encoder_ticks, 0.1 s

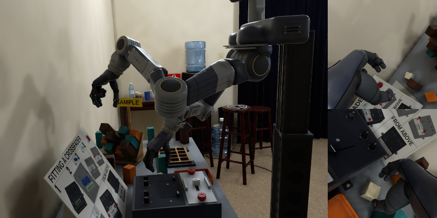R joints 1 36 -72 87 13 -68 35, 412 132 920, 0 -1 -100, 78 63 -1, 52, tips 15 13 125, 24 80 125, 6 80 125, -10 40 66, -22 39 59. L joints 33 78 -60 85 53 -87 31, 600 154 1182, 0 1 -100, -99 15 0, 52, tips 15 -13 124, 24 -81 125, 6 -80 125, -10 -40 67, -21 -39 59. Torso joints 698. Base. Camera 209 1141 1378, 17 -96 -21, -99 -16 -4
2064,2453,1232,3039,2195,1275,2451,52,15,13,125,24,80,125,6,80,125,-10,40,66,-22,39,59,2423,2935,1363,3020,2646,1058,2406,52,15,-13,124,24,-81,125,6,-80,125,-10,-40,67,-21,-39,59,698,0,0,2048

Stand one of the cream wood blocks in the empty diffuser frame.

2066,2446,1231,3031,2188,1291,2452,52,15,14,124,24,81,125,6,80,125,-10,40,66,-22,39,59,2423,2935,1363,3020,2646,1058,2405,52,15,-13,124,24,-80,126,6,-80,125,-10,-40,67,-21,-39,59,698,0,0,2048
